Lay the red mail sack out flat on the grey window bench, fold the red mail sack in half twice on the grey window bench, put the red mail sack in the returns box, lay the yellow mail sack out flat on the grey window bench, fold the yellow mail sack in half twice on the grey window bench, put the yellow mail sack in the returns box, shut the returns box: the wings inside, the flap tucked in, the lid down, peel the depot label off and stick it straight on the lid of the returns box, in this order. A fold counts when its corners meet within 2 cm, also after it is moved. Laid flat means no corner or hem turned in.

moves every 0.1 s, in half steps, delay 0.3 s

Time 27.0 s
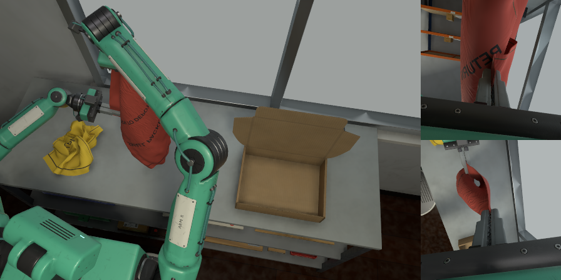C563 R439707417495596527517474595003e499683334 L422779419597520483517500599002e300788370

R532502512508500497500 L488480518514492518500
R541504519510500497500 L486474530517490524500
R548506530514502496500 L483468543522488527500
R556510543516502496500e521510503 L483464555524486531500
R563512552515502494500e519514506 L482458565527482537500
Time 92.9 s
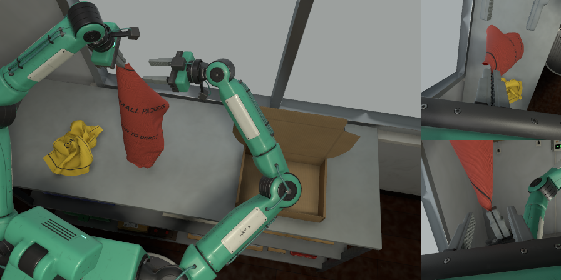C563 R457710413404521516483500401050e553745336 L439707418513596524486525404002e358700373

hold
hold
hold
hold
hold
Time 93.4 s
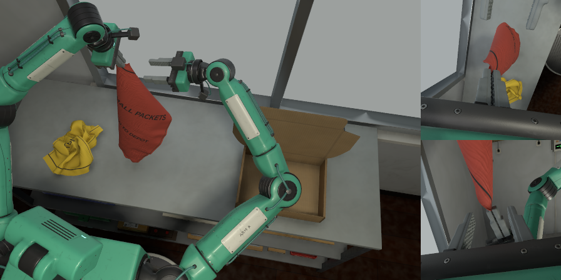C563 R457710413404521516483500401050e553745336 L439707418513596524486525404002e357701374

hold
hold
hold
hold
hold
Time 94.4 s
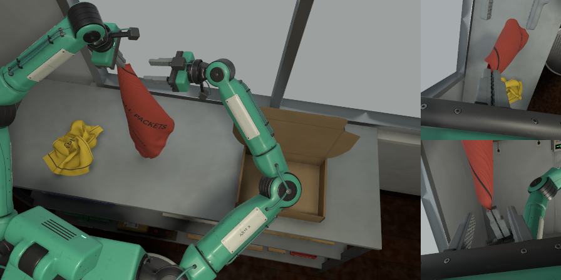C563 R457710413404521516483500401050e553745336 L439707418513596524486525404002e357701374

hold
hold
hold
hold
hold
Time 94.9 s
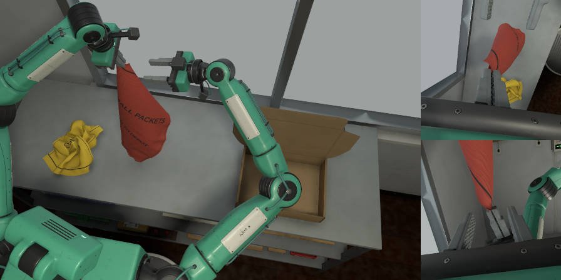C563 R457710413404521516483500401050e553745336 L439707418513596524486525404002e357701374

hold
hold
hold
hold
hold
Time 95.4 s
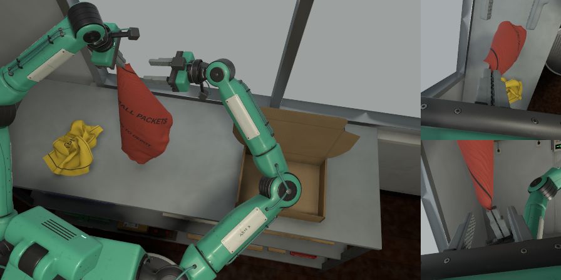C563 R457710413404521516483500401050e553745336 L439707418513596524486525404002e357701374

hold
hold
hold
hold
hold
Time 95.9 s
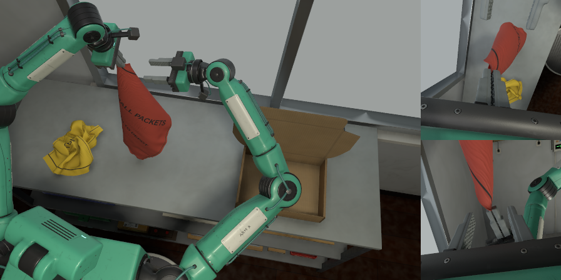C563 R457710413404521516483500401050e553745336 L439707418513596524486525404002e357701374

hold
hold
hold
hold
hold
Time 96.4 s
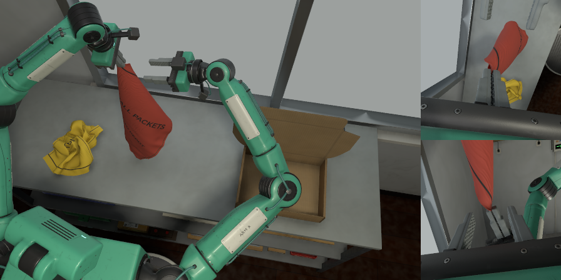C563 R457710413404521516483500401050e553745336 L439707418513596524486525404002e357701374

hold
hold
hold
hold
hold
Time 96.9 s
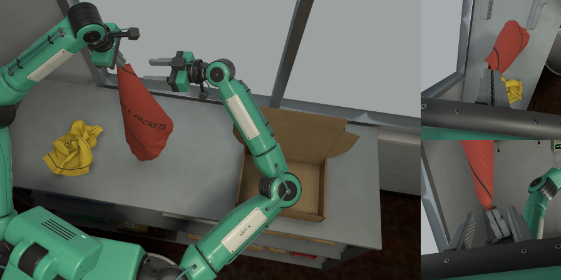C563 R457710413404521516483500401050e553745336 L439707418513596524486525404002e357701374

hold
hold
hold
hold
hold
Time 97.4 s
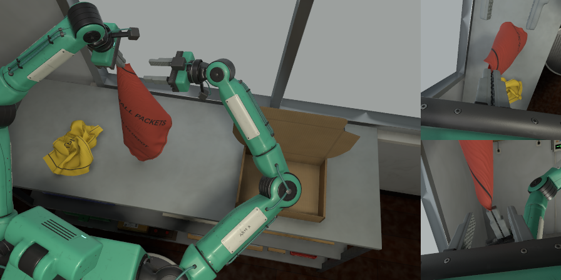C563 R457710413404521516483500401050e553745336 L439707418513596524486525404002e357701374

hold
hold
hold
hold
L498498496500504502500
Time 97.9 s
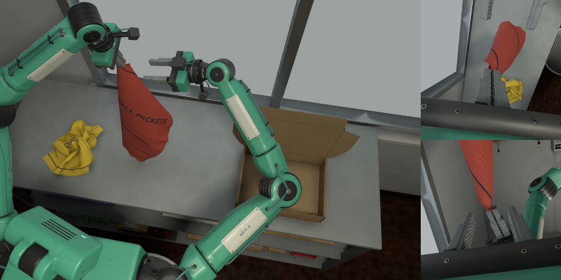C563 R457710413404521516483500401050e553745336 L439707418513596524486525404002e357701374

L498498496502510502500
L498496496502514504500e501494496
L496498497502518504500e499484490
L496498497505524505500
L496498497505530507500
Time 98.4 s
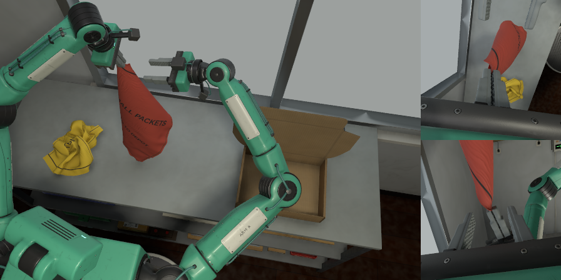C563 R457710413404521516483500401050e553745336 L439707418513596524481526405002e357700373

L496498497505534507500
L498498498505538509500
L496498497507544511500e504502501
L497496494507546511500
L495496495507546511500
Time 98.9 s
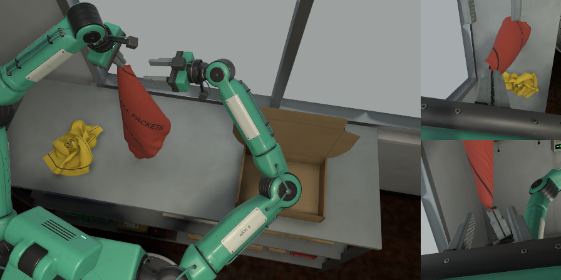C563 R457710413404521516483500401050e553745336 L439707418513596524455527415002e357699373

L496498497507544511500
L496498499507546511500
L498498496506546511500e504504503
L498498496506546511500
L498498496507546511500e499496496
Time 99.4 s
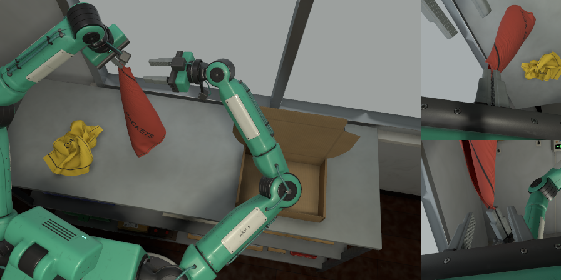C563 R457710413404521516483500401050e553745336 L439706417513596524421525444002e357700373

L496498497507546511500e497488490
L496496497507546511500
L496498497507546511500
L498500498506546511500
L498498498506544511500
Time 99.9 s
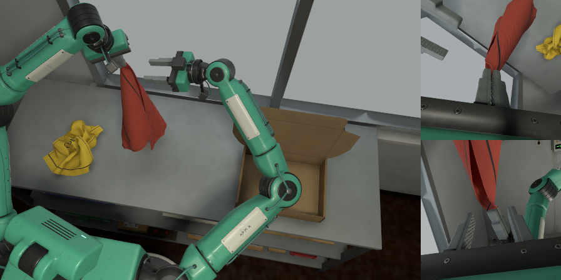C563 R457710413404521516483500401050e553745336 L439706417513596524403517485002e356698372

L498498496507540509500e502502502
L496498497507536507500
L496496497505532507500
L496498497503526508500
L498500498503520506500
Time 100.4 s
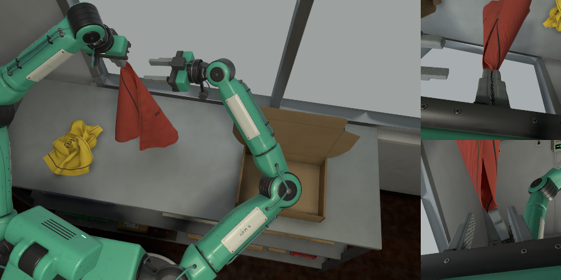C563 R457710413404521516483500401050e553745336 L439707417513596524404507527002e356700373

L498498498502516504500
L496498497502510502500
hold
L496498497
hold
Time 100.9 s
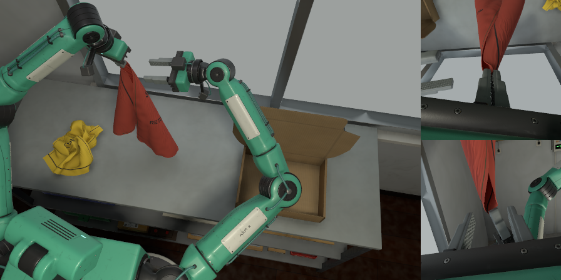C563 R457710413404521516483500401050e553745336 L439706417513596524411501546002e357700374

hold
hold
hold
L498498496500502500500
hold
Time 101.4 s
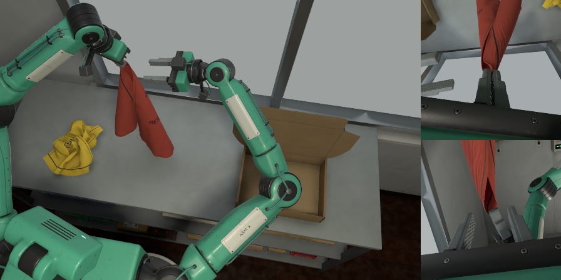C563 R457710413404521516483500401050e553745336 L439707417513596524412501547002e357700374

hold
hold
hold
hold
hold
